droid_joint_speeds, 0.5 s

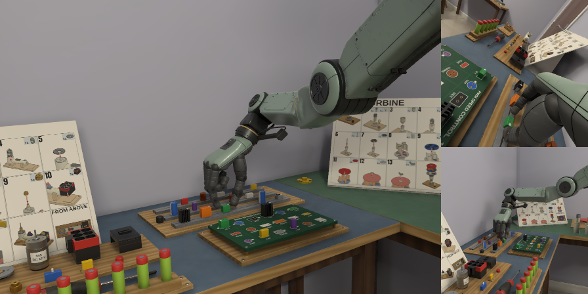R joints 37 50 36 40 -93 -98, 666 -281 795, 2 5 -100, 49 87 6, 15, tips 19 32 149, 20 80 150, 8 52 89, -13 48 80. Torso joints 591. Base. Camera 130 513 1104, 56 -81 -18, -83 -56 -4

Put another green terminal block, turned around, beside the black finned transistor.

[0.00, 0.01, -0.06, 0.00, 0.04, -0.03, 1.00, 0.000, 0.010, 0.000, 0.001, -0.014, 0.000, 0.000, 0.000, 0.000, 0.000, 0.000, 0.000, 0.000, 0.000, 0.000, 0.000]
